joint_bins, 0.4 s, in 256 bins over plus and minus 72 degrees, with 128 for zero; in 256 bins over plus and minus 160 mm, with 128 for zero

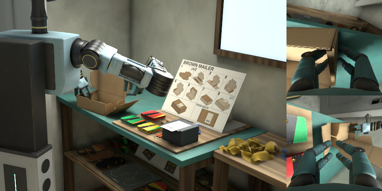R joints 22 67 -28 109 100 -60 -49, 479 -218 1006, 27 66 -70, 25 66 71, 8, tips 19 -12 131, 19 12 131, -19 12 131, -19 -12 131. L joints 66 21 -79 57 75 -64 -79, 611 106 880, 17 -22 -96, 40 91 -13, 11, tips 19 16 129, 19 -12 129, -19 -12 129, -19 16 130. Torso joints 771. Base. Camera -1336 -968 1561, 90 34 -28, 35 -94 2

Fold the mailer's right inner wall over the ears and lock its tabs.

128 128 128 129 128 129 129 20 128 128 128 128 128 128 128 128 128 128 128 128 129 127 125 132 121 127 137 77 128 134 130 128 120 129 128 120 129 128 135 129 128 128 128 128
